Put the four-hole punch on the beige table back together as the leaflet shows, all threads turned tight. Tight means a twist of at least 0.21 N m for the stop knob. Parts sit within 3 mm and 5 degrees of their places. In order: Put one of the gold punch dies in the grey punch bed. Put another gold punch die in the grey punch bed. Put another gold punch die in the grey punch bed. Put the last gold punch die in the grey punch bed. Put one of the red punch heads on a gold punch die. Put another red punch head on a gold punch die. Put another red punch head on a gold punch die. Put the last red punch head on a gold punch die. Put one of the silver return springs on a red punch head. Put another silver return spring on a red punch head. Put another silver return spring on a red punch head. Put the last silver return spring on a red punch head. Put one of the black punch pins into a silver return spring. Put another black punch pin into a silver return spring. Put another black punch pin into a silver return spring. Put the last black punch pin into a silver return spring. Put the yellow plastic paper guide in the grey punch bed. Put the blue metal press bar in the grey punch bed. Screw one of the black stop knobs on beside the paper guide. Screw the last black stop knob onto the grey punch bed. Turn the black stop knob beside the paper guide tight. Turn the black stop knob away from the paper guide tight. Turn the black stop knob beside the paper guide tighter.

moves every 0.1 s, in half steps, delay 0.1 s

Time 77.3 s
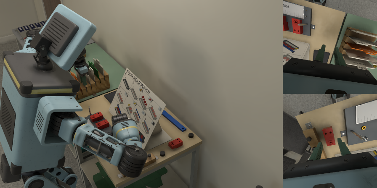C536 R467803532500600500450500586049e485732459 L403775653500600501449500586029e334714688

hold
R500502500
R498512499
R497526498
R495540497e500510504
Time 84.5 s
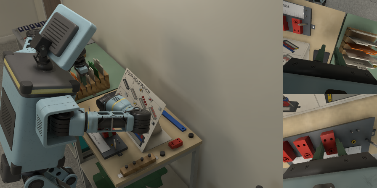C536 R443810578499600499553500415036e491736520 L403775653501600501449500586029e334714688

hold
hold
hold
R500486500
R501470498
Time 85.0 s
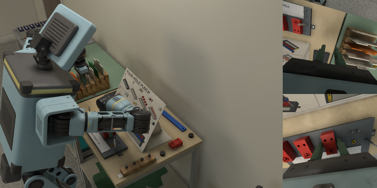C536 R443810578499600499553500415044e491736520 L403775653500600501449500586029e334714688

R510446492
R523434479
R546450456e522454438
R570478433500500500505
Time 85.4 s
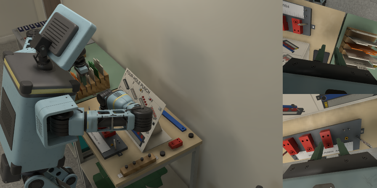C536 R447798575499600499553500415044e493730517 L403775653501600501449500586029e334714688

R581492423
R584494423
R583494424
R583496424
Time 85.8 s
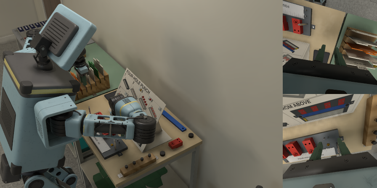C536 R462796561499600500553500415049e496724493 L403775653500600501449500586029e334714688

R581496423
R582496422e475478404
R584494423499500497500
R586494427
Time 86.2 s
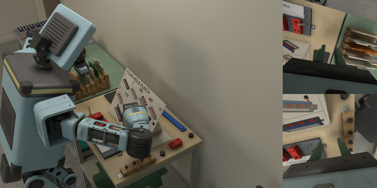C536 R482795542499600499553500415049e492720471 L403775653501600501449500586029e334714688

R591496437
R599494456500502500500
R606492486
R607492513e518492535
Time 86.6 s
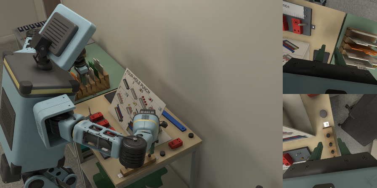C536 R502794530499600500552500415049e486718458 L403775653501600501449500586029e334714688

R603494539e528494560
R599494553e532498577
R598494559501500498500e530502585
R595494559
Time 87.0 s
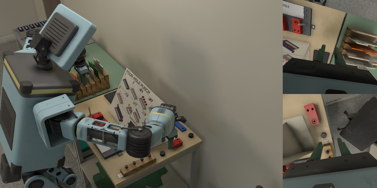C536 R524793538498600499552500415049e492717469 L403775653500600501449499586029e334714688

R592494560
R583496559
R535496562
R479500560
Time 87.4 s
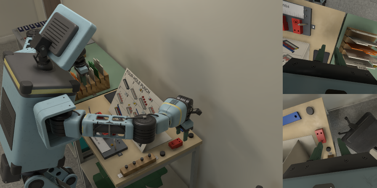C536 R543792550499600500552501415049e496719489 L403775653500600501449499586029e334714688

R454524544e499504516
R457552523e499514506
R474558507
R491544504500502500500
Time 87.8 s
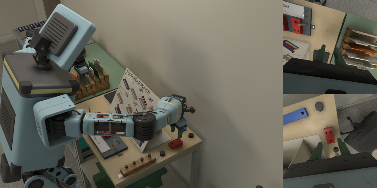C536 R535799558499600500552500415049e496721495 L403775653501600501449500586029e334714688

R499520502
hold
hold
hold
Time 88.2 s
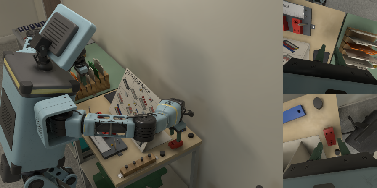C536 R534803558499600500552500414049e496724496 L403775653501600501449500586029e334714688

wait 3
R503512499500498500500
R504528500497496501500
R504544500
R502550501
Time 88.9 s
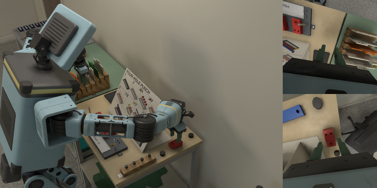C536 R535805558499600499553500415049e496725497 L403775653501600501449500586029e334714688

R502544501
R502532501500498500500
R500516500
R500506500
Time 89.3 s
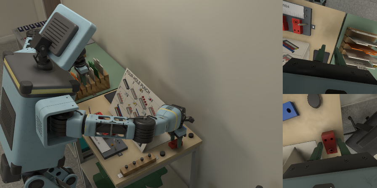C536 R535815558499600498554499416049e495731500 L403775653500600501449499586029e334714688

hold
hold
R500500500500500500460
R500500500500500500460
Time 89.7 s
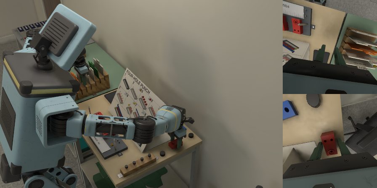C536 R535815558499600498554499416049e495731500 L403775653501600501449500586029e334714688

R500500500500500500460
hold
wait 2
R500486500
R504470498
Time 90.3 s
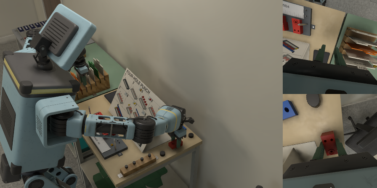C536 R535815558499600498554499416036e495731500 L403775653500600501449500586029e334714688

R526450493e505470496
R542440482
R542446463
R521462444
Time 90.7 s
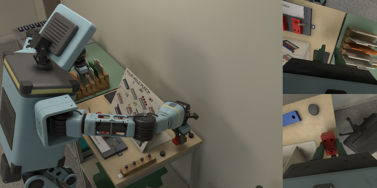C536 R541805555499600498554499416036e496726499 L403775653501600501449500586029e334714688

R478472441
R435476445
R412478445e487474400
R406478443e481474403
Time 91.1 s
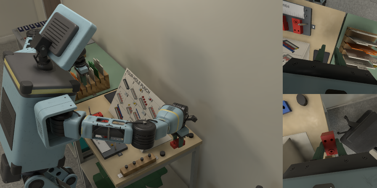C536 R534800543500600498554499416036e495722484 L403775653500600501449500586029e334714688

R403480444e473480408
R402478446502502501500e469486414
R398476455e468488426
R394478469499500502500e475490446
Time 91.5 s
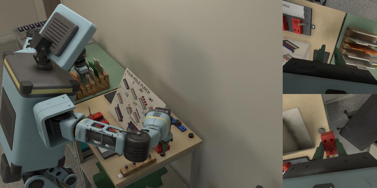C536 R513795531500600499553499415036e490718464 L403775653500600501449500586029e334714688

R393474497
R394476523
R400474546
R407476562
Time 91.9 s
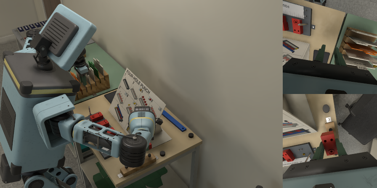C536 R491790532500600499554499416036e486716457 L403775653500600501449499586029e334714688

R410478569
R412478570e532494584
R410480571e529494601
R413486568e523498606
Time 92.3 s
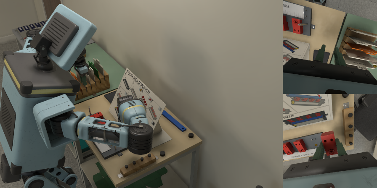C536 R472785547500600499553499416036e493716472 L403775653500600501449499586029e334714688

R419512562e515516604
R430544555e506534596
R453572537e500548568
R478584517e495554535
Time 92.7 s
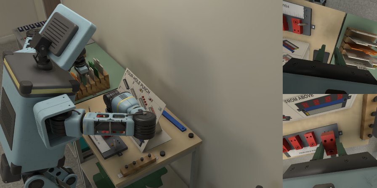C536 R456791560500600499554499416036e496719495 L403775653500600501449499586029e334714688

R493570503e494542513
R500544500e495522504
R502520501
hold
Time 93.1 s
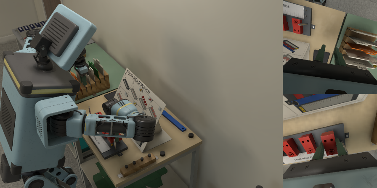C536 R454804561499600499554500416036e496728500 L403775653501600501449499586029e334714688

hold
R501498498
hold
hold
hold
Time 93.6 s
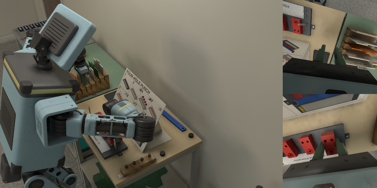C536 R454805561499600499554500416036e495729500 L403775653500600501449500586029e334714688

R500502500
R500508500
R500512500
R500514500
R500516500
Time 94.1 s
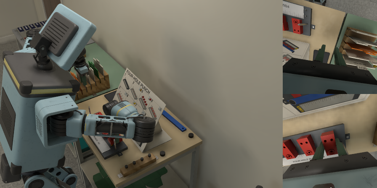C536 R454806561499600499554500416036e495730500 L403775653500600501449500586029e334714688

R501518498
R500510500
R500502500
hold
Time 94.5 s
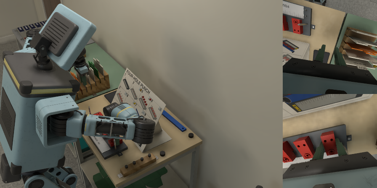C536 R454810561499600499554500416036e495732500 L403775653500600501449500586029e334714688

hold
R501500498500500500510
R501500498500500500508
hold
hold
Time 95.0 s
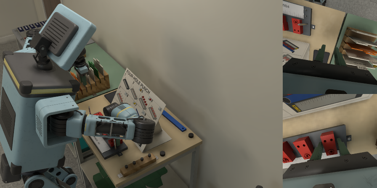C536 R454810561499600499554500416044e495732500 L403775653501600501449500586029e334714688

hold
hold
R500486500 L511504502500506500495
R500470500 L525508506500514500500
R502442497 L545516511500526500500
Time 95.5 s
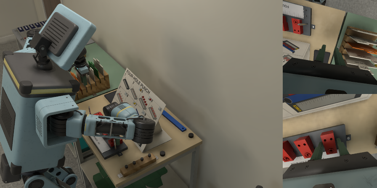C536 R454808561499600499554500416044e495731500 L405776653500600501452500588024e335714688

R505422492499502502500 L562524518500538500500
R513422482499514502500 L579528521500548500500e576504503
R520438475500530500486 L589532523500554500500e585504499
R520460475500552500500 L594532523501556498500e586508495
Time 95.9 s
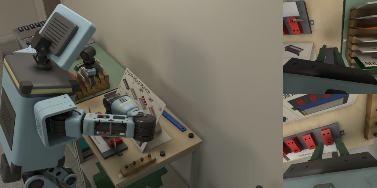C536 R456793558499600499547500412043e496723495 L419781657500600500480500598024e347715689

R514478481500570500500 L593534525501556498500e584512491
R512488484500578500500e498498473 L593534525501556498500
R513488482500580500500e496494472 L590534526501554498500
R519486477500580500500 L585536523501554498500
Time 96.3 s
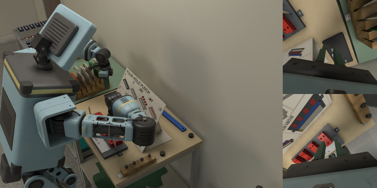C536 R460788554499600500497500400030e496721488 L439789662499600501522499598024e365717686

R521488473500580500500 L573542520501550498500
R524486470500580500500 L551554513501532498500
R524486470498578499500 L526564507
R521486471498578499500e490490459 L508554503
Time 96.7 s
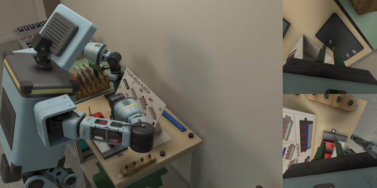C536 R465785548500600500441500419030e494720478 L453799666499600501549500587024e379723682

R521486471500580500500e489490458 L501534503
R524484470500580500500e486494454 L499514502
R525486468500580500500e484494457 L498508499
R524486470500578500500
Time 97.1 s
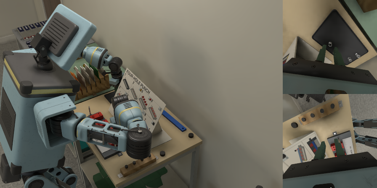C536 R469783542500600500409500459030e491719469 L453806666500600501549499587024e381727680

R522488472499578502500
R524486470500580500500
R524486470500580500500
R522486469500578500500
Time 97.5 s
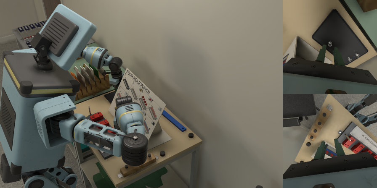C536 R474779535500600500403500525030e488718460 L453806666500600501549499587024e381727680

R524486470500578500500
R521486473500574500500e482490472
R519488477499566502500e485486474
R513492482500548500500
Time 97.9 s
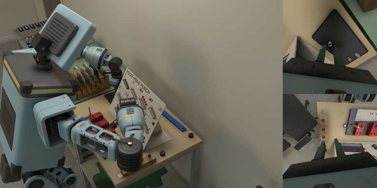C536 R479776529500600500431500573030e483716453 L453805666500600501549499587024e381727680

R509496489500530500500
R505496496500514500500
hold
R500500500
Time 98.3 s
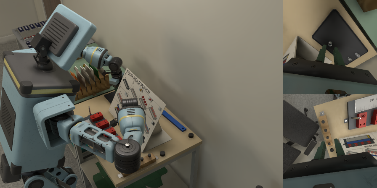C536 R481775527500600500447500585030e481715450 L453805666500600501549499587024e381727680

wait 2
L500508500
L499520502
L499532502
L499538502502500501500
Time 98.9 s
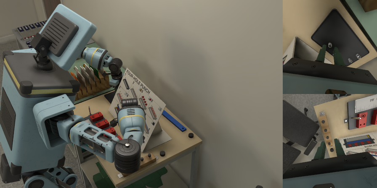C536 R481775527500600500447500585030e481715450 L453808666500600501549499587024e381728680

L500534500
L500524500e508506495
L500512500
L500504500
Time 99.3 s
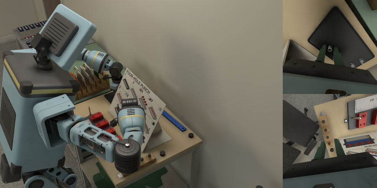C536 R481775527500600500447500585030e481715450 L453815666499600502549499587024e382731679

hold
L500500500500500500475
hold
hold
hold
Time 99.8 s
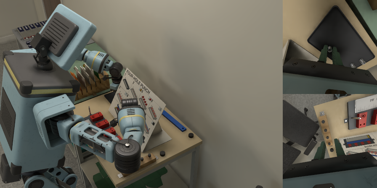C536 R481775527500600500447500585030e481715450 L453815666499600502549499587013e383731679

hold
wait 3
L500486500
L500468500
L502440501
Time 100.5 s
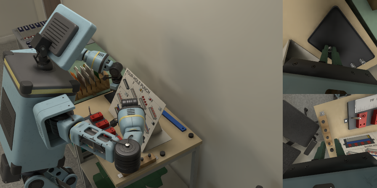C536 R481775527500600500447500585030e481715450 L453814666499600502549499587012e382731679

L500416500
L500398500e487448513
L499392497e489444510
L497392486e489448507
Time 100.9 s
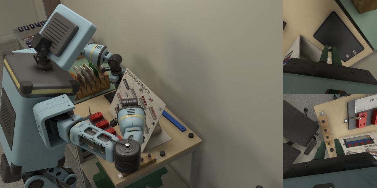C536 R481775527500600500447500585030e481715450 L453797666500600502549498587012e380723681

L491398469499498502500e490454505
L481430441499482502500e496468502
L474462413499466502500e500480500
L470494397499462502500
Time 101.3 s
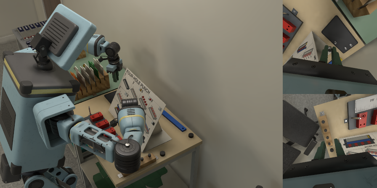C536 R481775527500600500447500585030e481715450 L452778662500600502547498588012e378713683

L470514394500462500500
L470524394498462499500
L471526392497462501500
L473524393499462502500
